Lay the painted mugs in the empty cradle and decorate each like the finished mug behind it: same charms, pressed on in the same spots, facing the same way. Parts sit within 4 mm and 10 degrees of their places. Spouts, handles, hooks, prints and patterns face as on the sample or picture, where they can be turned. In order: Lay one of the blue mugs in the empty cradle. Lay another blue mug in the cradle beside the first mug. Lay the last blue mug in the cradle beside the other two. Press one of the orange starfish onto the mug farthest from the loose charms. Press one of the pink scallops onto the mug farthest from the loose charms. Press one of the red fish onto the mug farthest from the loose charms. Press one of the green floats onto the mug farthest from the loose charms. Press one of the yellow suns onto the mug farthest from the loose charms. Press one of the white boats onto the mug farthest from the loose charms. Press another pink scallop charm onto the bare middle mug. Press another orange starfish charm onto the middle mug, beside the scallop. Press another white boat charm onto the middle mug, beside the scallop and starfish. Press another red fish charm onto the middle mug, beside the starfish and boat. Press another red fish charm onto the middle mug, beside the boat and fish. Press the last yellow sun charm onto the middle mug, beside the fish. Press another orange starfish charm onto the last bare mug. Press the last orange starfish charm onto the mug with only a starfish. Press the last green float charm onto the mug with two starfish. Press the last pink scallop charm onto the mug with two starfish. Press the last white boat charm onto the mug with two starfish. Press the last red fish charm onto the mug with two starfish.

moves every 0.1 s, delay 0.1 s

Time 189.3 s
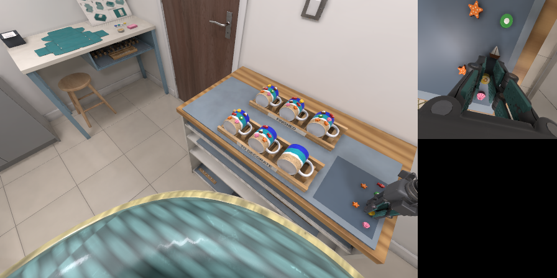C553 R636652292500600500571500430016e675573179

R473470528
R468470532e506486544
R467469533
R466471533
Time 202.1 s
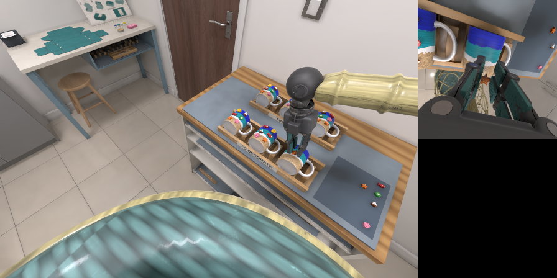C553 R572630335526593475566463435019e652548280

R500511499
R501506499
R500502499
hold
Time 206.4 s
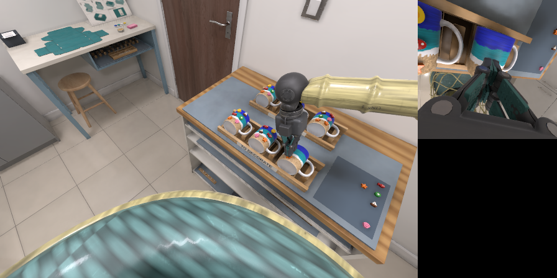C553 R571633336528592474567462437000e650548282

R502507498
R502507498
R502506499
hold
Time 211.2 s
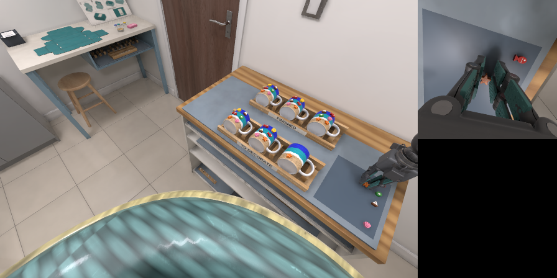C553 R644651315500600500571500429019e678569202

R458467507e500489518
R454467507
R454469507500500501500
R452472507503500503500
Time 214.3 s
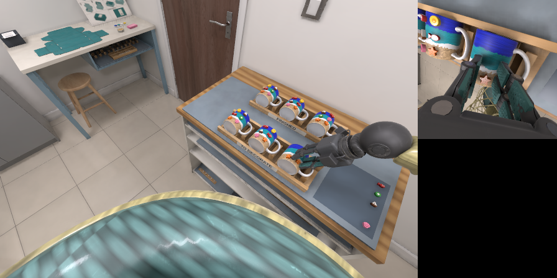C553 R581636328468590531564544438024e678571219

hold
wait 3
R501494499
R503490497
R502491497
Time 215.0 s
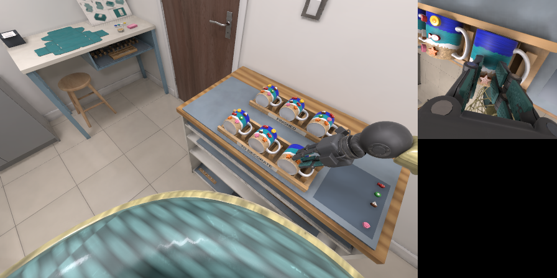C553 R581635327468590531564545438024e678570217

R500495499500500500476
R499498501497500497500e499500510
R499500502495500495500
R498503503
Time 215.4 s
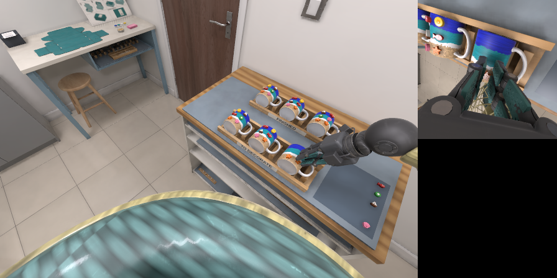C553 R581633327471591529566541437000e677569221

R497506502
R497507501
R498506502
R498506502499500499500
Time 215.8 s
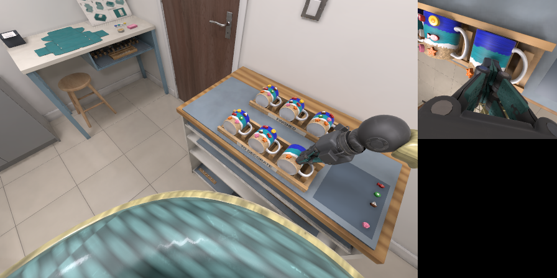C553 R581635328472592527566539436000e677570223

hold
hold
R500498499
R503490497
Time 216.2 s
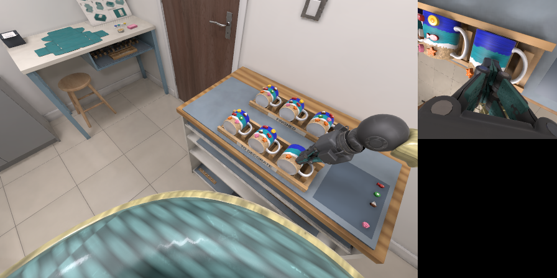C553 R581635328472592526566538436000e677569223

R510482494499500498500
R520478490496500496530
R534485487492500492500
R545495486488501488500
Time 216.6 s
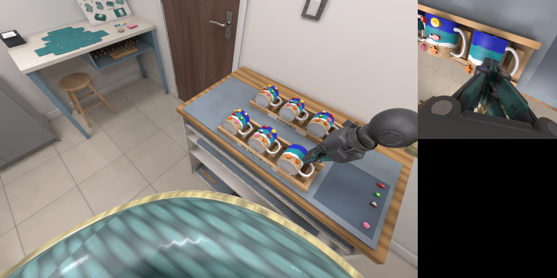C553 R587628325476594523568533434010e677564217

R551502486487501487500e499493493
R552505486488500488500
R551510486490500490500
R550513487492501492500
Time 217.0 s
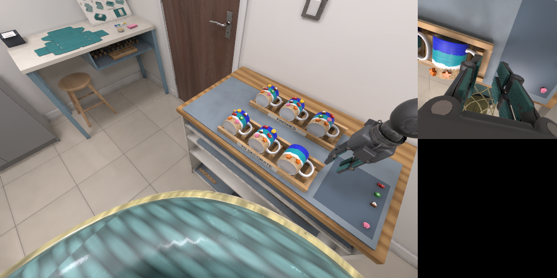C553 R609629318493600506571510431030e677562212

R549518487495501494500
R548521487497500496500
R547524487e501515472
R546524488e500516473
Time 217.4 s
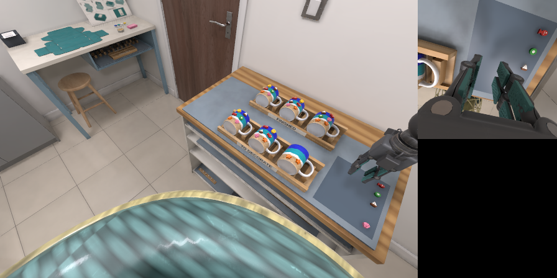C553 R630637313499600500571500430030e678566201

R545524488e499513474
R543524488e499512475
R537522490
R529520492
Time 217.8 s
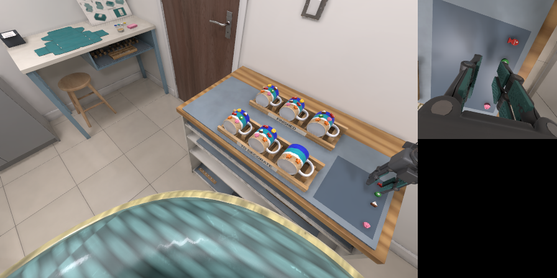C553 R649647308499600500571500430030e677571191

R517516496
R506512499
R500506500
hold
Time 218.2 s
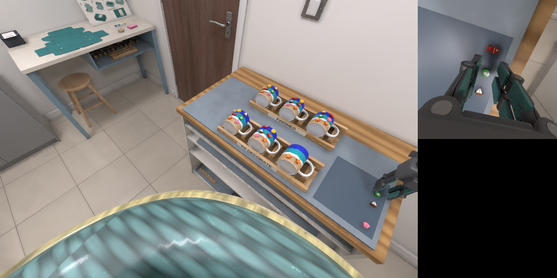C553 R655654306500600500571500430030e677573190

hold
R500504501
R500510502
R500512502
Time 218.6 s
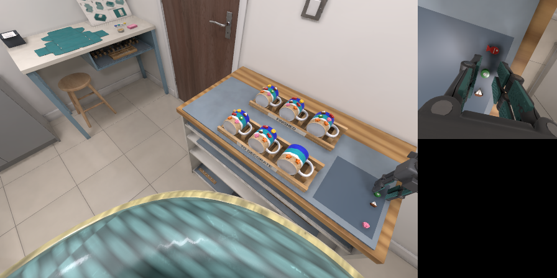C553 R655655307500600500571500430030e677573190

R500510501
R500506500
R499502500
hold
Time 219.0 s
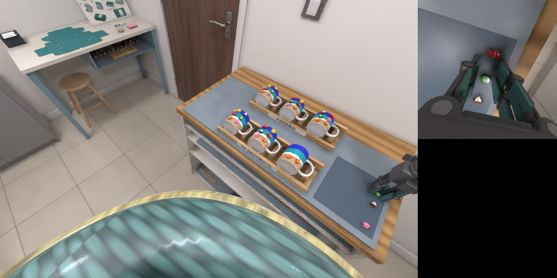C553 R655658307500600500571500430030e678574191

hold
R499502500501500500470
hold
hold
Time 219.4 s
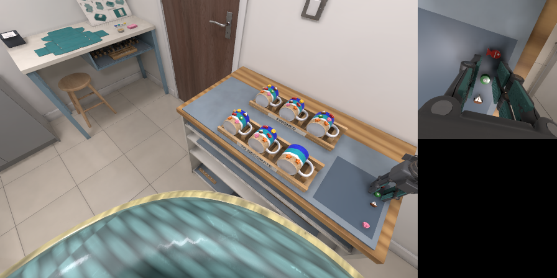C553 R655658307500600500571500430023e678574191

hold
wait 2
R499498500
R499492500
R494483503
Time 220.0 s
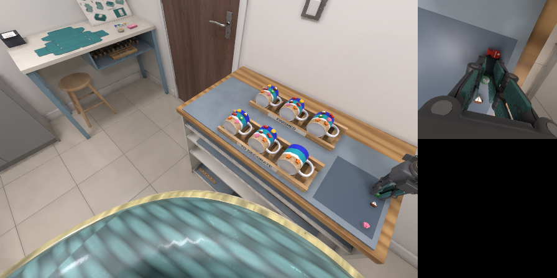C553 R655657307500600500571500430016e677573190

R485475507499500500500
R473472512
R463471517
R458471520e502490528
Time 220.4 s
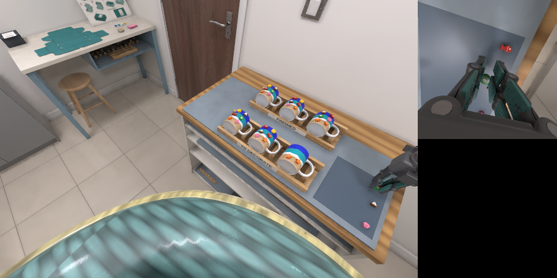C553 R647648310500600500571500430016e678570194

R456471520
R456473520
R455474520499500499500
R453477520498500498500
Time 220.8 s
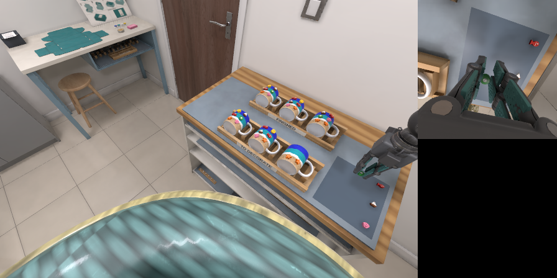C553 R626634320501600499571498430016e677563212

R452481521496500497500e493485553
R451488522494500495500
R451494523493500493500
R450496523492500492500
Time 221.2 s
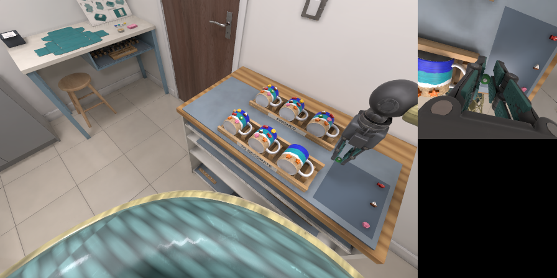C553 R605628329509599491571487430016e672555239

R450499522491500492500
R451500522491500491500e467488573
R452501522491500491500
R459505518493500492500
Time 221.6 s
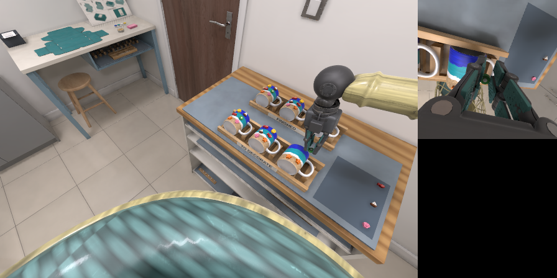C553 R584628339522595478568469433016e658548270

R472511510495499495500
R487515503497500497500
R498513498499500499500
R501507498
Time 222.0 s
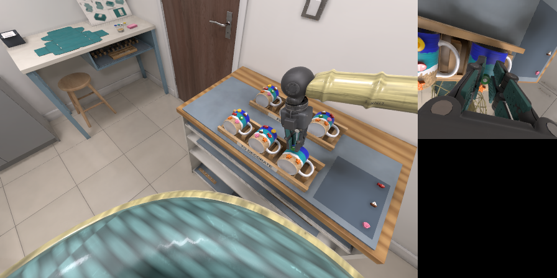C553 R576633341528592473566461436016e651549282

R501502499
hold
hold
hold
R499500500
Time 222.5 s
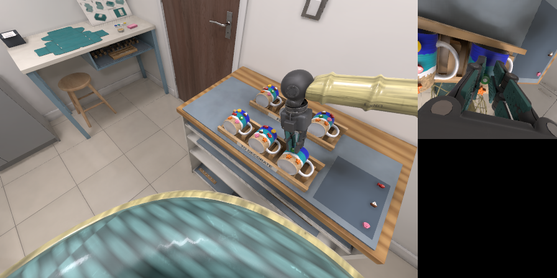C553 R577634341528592473566462435016e651549281

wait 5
R500500499
hold
hold
hold
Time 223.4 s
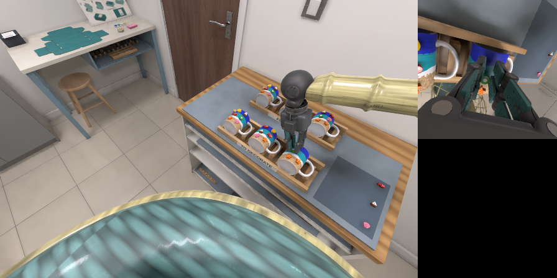C553 R577634341527592474566462435016e651549281

R501502500
R501504500
R501505499
R501504499
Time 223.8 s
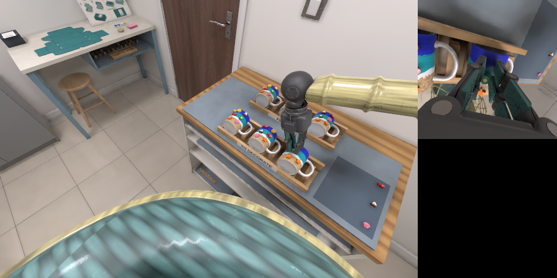C553 R577635340527592473566462435016e652550281

hold
hold
R500501499
R500502499
hold
hold
R500500500
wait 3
R500500500500500500510
R500500500500500500506
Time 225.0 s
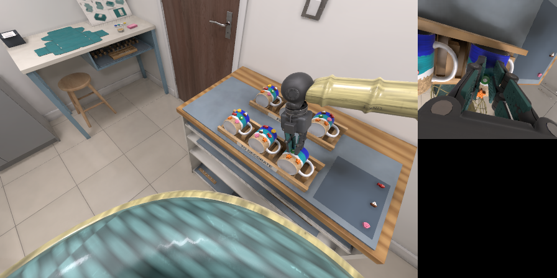C553 R578636340527592473566462435016e652550281

hold
hold
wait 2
R498495501
R497491502
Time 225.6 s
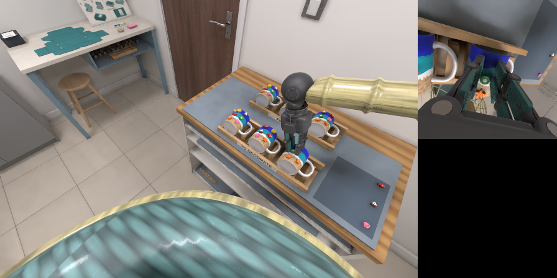C553 R577635340527592473566462435022e652550281

R497492502
R498496501
hold
hold
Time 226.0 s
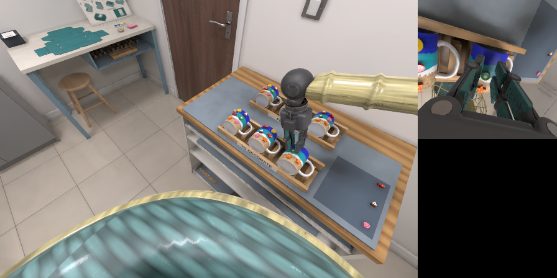C553 R577633341527592473566462435022e651548281

R500499501500500500478
hold
R499500500
hold
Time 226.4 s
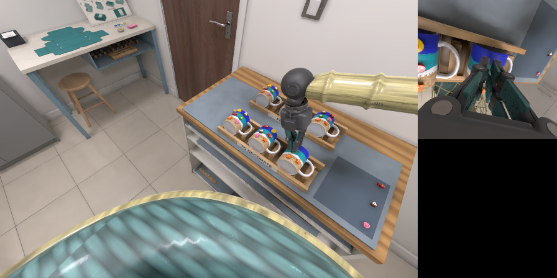C553 R577633341527592473566462435000e651548281

hold
hold
R501501499
R502505498
R502507498
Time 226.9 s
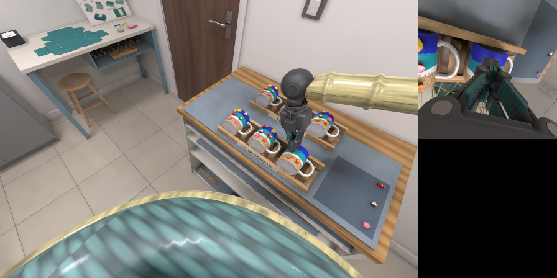C553 R577634341527592473566462435000e651549281

R501507498
R501506498
hold
hold
R499499500
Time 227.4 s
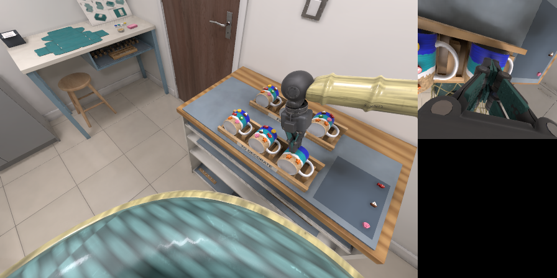C553 R577635341527592473566462435000e652549281

R498491501
R500481499502500501500
R505476492504500503532
R517484479506500506500e527500458
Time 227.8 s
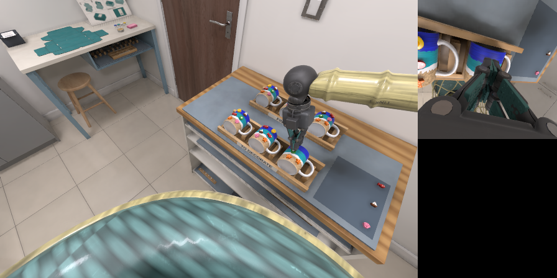C553 R578628339526594476567465434000e654545277

R529495468508500509500e538510438
R535500462509500510500e539515427
R534500461509500509500
R532502461508500508500
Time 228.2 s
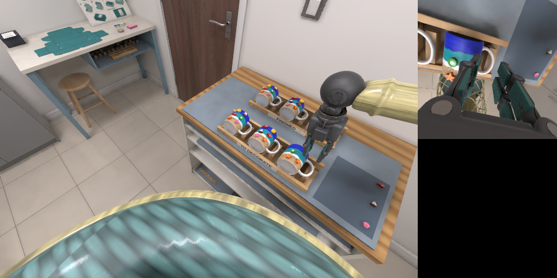C553 R589627327514598487570481431032e665549256

R533504462507500508500
R534508463506500507500
R533512463505501506500e512523424
R531516464503501504500e507525431
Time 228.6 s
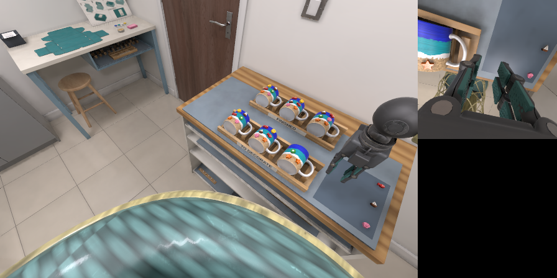C553 R606630308502600498571498430032e677559213

R530520465502500502500e502524438
R530523466
R530525466
R529526467
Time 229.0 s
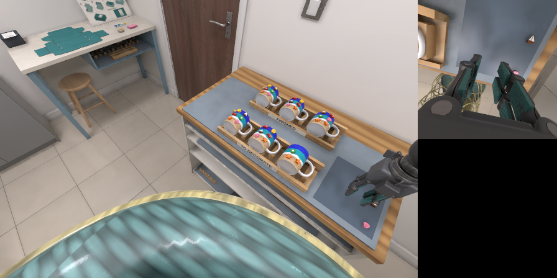C553 R619640293500600501571501430032e677568187

R528525468
R524523473
R519521479
R510517488
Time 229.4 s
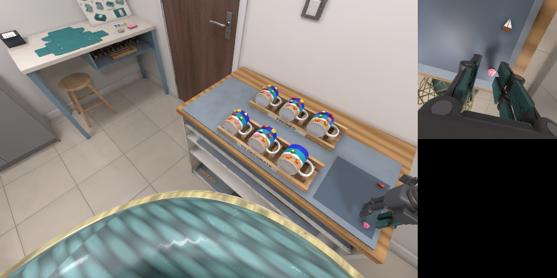C553 R630650282499600500571501430032e673574170

R504512495
R500506499
hold
hold
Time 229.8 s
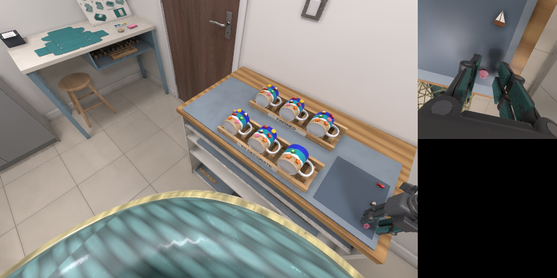C553 R631654280500600500571500430032e673575168

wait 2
R500500501
R499502502
R498507503
R498510503
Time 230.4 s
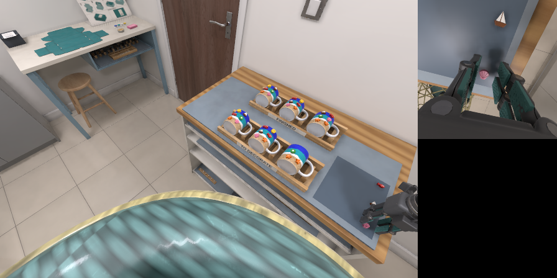C553 R631655281500600500571500430032e673575169

R499511501
R499509500500500500468
hold
hold
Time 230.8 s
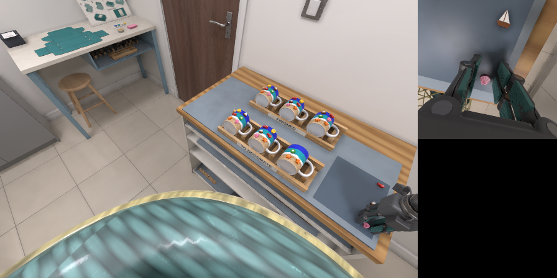C553 R631658281500600500571500430021e673576171

hold
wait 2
R499499500
R499493500
R496484505
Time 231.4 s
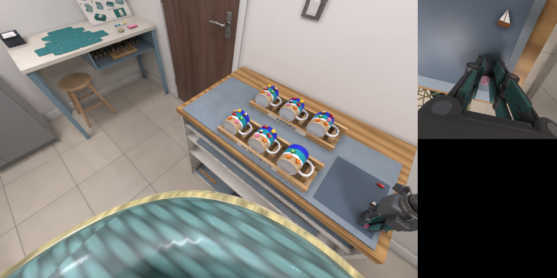C553 R630658281500600500571500430019e673575170

R489476513
R481472522e507492530
R475470531
R471470535
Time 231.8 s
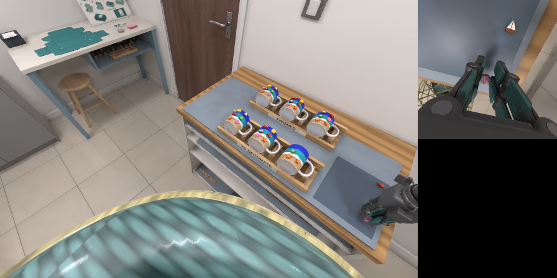C553 R625647288500600500571500430019e676571182

R469469536
R468470537501499501500
R468473538503500503500e501486548
R467478540506500506500
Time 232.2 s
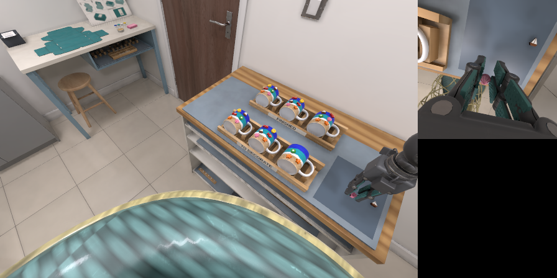C553 R612634303499600501572501430019e678562205

R465485541509500510500
R465491542513500513500
R465496543517500516500
R469504537516500516500e501519508
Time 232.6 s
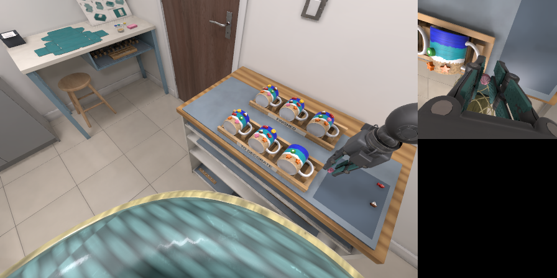C553 R597629321485598515570521432019e677563216

R477511527512500512500e501522507
R485515517507500507500e501516506
R492513509
R497509503
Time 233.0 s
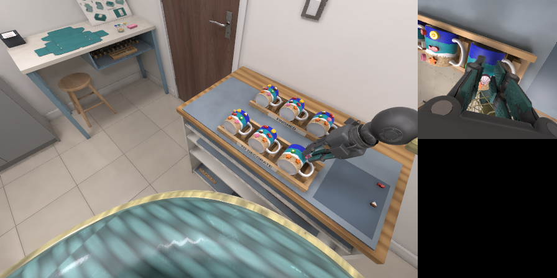C553 R587633332471591528565541436019e677569220

hold
R500501500
hold
hold
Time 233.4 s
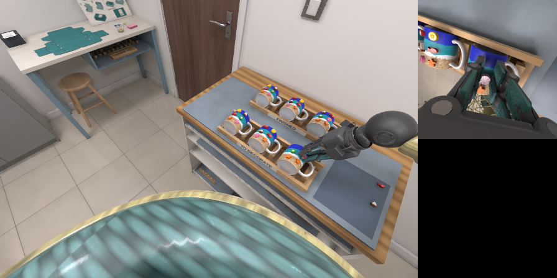C553 R587635332471591529565541436019e678569220

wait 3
R499501502500499499500
R498503503501498499500
R497504503
R498504502
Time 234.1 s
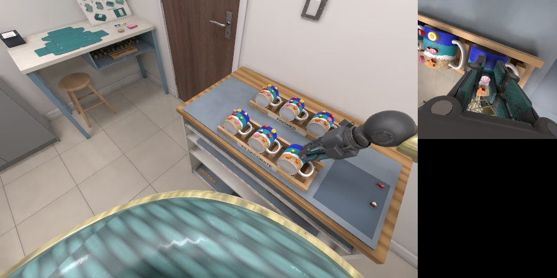C553 R587636333471591529566541438019e677569222

R499503501
hold
hold
R499501500500500500510
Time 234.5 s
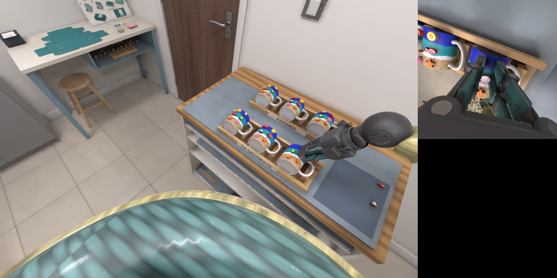C553 R586636333471591529567541438019e677570222

R499501500500500500505
hold
hold
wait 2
R501494499
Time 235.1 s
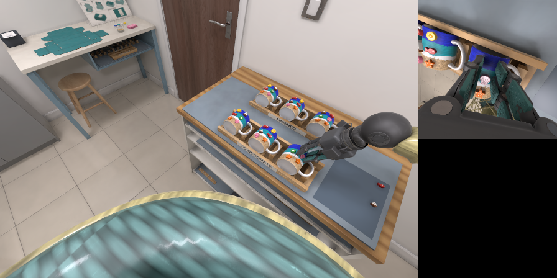C553 R586637333471591529566541438024e677570222

R503490497
R502491497
R501495499499500500476
R500497501499500499500
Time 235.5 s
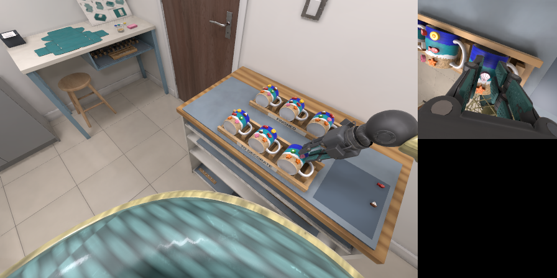C553 R587634332471591529567541438024e677568221

R499499502498500498500
R497503502
R497506503
R497507502
